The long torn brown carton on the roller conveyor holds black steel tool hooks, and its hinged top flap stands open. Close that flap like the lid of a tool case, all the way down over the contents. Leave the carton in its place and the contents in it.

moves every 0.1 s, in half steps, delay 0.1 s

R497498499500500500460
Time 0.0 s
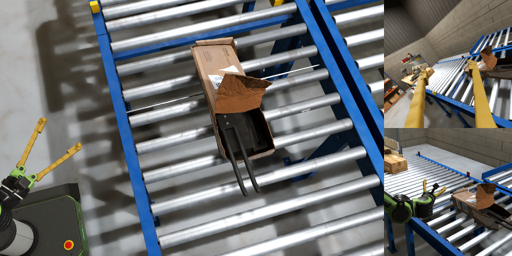C568 R416745345552507585580532449096e273658310

R507502508496500499460
R525510526487502500460
R542520546480502498460
R554526558474504498460
R563532566470504497460
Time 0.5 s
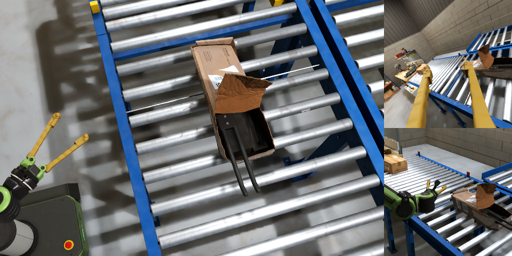C568 R423748352553515584580526445073e275658308

R569536573465504496460
R574538575465506496460
R575538577463506497460
R572536576463506497460
R573536573465504496500
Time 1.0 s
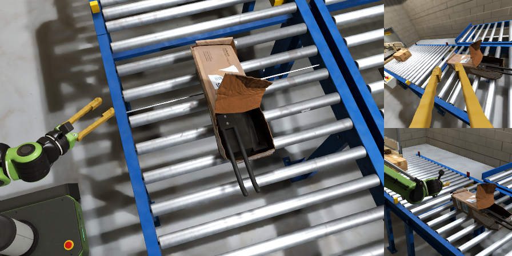C568 R442759371557537573578506437028e288656303

R576538575465504496500
R578538574464506499500
R575538573464506499500
R575538571465506496500
R577538572465504496500
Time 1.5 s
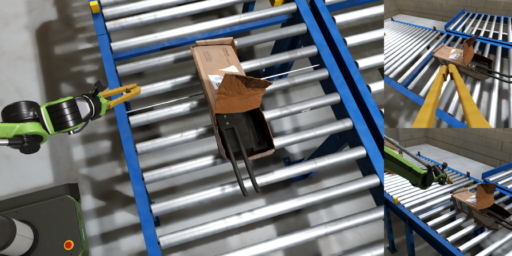C568 R462769391561556556575483436000e309656309

R577538570465504496500
R578540568463506497500
R577540566465506496500
R578538568465504496500
R579538565465504496500
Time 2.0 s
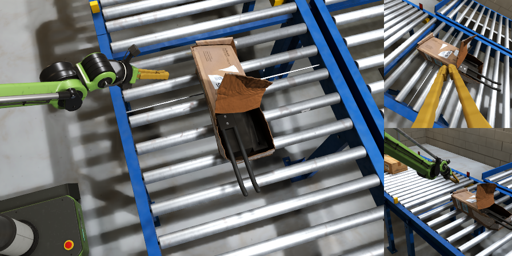C568 R483780410565569534571462442000e332662324

R579540563465506496500
R580540561465506496500
R582542560465504496500
R583544558468504498500
R582546554474504498500
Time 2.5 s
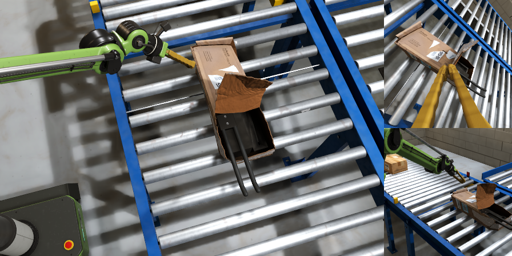C568 R505792427567574508568443454000e355677345

R585546549480502496500
R587548542486502496500
R589554537491500499500
R587554523496500499500
R577552505
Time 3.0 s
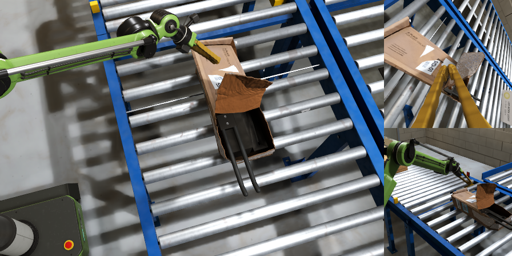C568 R528806439568573496567436462000e374700362

R562542491
R546532481
R526518481
R510506491
hold
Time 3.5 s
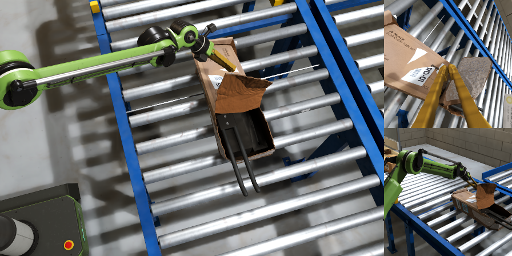C568 R541815437568573496566436462000e385714365

hold
hold
hold
hold
R496494499
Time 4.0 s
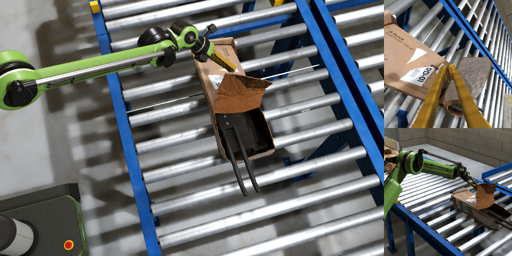C568 R541815437568573496566435462000e385714365

hold
hold
hold
R501488477
R504480453500498500500
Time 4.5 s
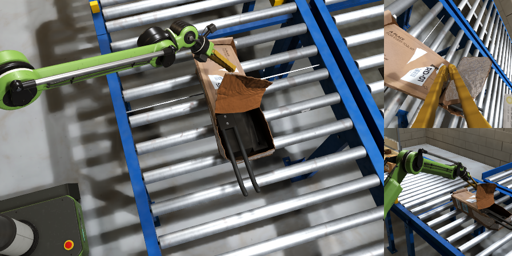C568 R541815437568573496566435462000e385714365

R504478434501496502500
R505484429
R507486422501498502500
R509490415501496502500
R511494408501496502500
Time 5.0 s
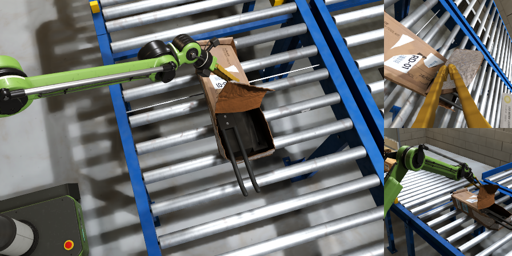C568 R543811418568574498568436463000e384706356

R512500406499496503500
R512510406499496503500
R513522408499496503500
R512534412501496502500
R510546419501496504500
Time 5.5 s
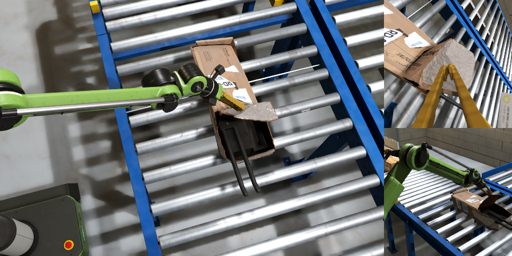C568 R547814394566575500571438466000e386700344

R510558426
R509566434499496503500
R505564450499496503500
R503554463
R501542477
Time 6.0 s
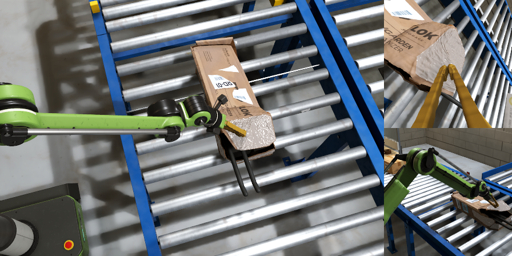C568 R550831377565576503573439469000e392705337

R499536484
R501526489
R499520496
R499512498
hold
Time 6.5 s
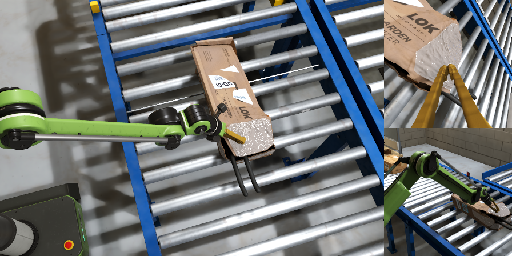C568 R550837374565576503573439469000e396709336

hold
hold
hold
R496488501
R492460501501500502540
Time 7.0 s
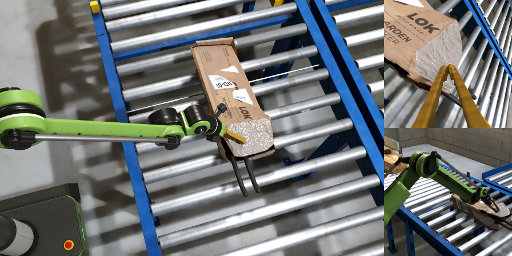C568 R550837374565576503573439469000e396709336

R481428500501498502540
R468410500502498499540
R456408499504498499540
R446406500504498499540
R439406498501498497540
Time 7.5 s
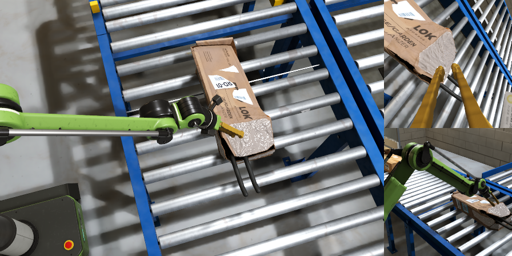C568 R544821374564576504574440469018e387697333

R439412498501498497540
R443422499502498499540
R449428497502498499540
R461446497502498499540
R472464498502498499534
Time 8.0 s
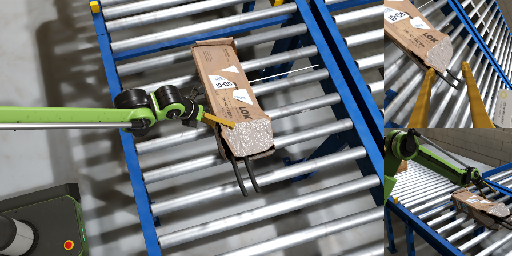C568 R528798374565576507574440469067e369680329

R485480498
hold
R498498501
hold
hold
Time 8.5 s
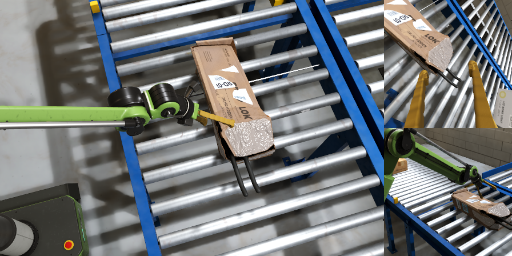C568 R526795373565576508574440469096e364677327

hold
hold
hold
hold
hold
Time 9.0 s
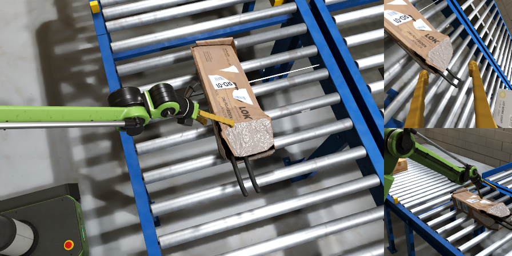C568 R526795373565576508574440469096e364677327

hold
hold
hold
hold
hold
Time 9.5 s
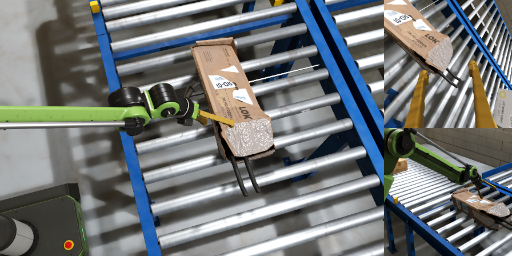C568 R526795373565576508574440469096e364677327

hold
hold
hold
hold
hold
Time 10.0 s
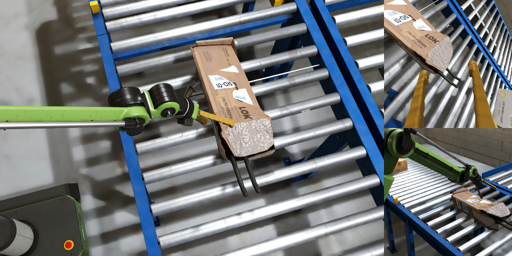C568 R526795373565576508574440469096e364677327

done
